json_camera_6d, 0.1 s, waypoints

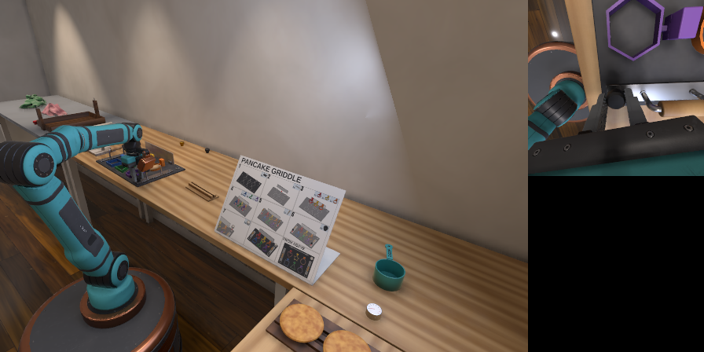R -600 7 1473, -3 90 43, 50 -36 79, 28. Base. Camera 695, 3 -90 -43
{"arm": {"position": [-0.600, 0.007, 1.473], "rotation": [-0.867, -0.237, 0.438, 0.497, -0.364, 0.788], "gripper": 0.028}, "base": [0.000, 0.000, 0.000]}

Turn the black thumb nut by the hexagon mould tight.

{"arm": {"position": [-0.600, 0.007, 1.474], "rotation": [-0.864, -0.239, 0.442, 0.502, -0.362, 0.785], "gripper": 0.043}, "base": [0.000, 0.001, 0.000]}
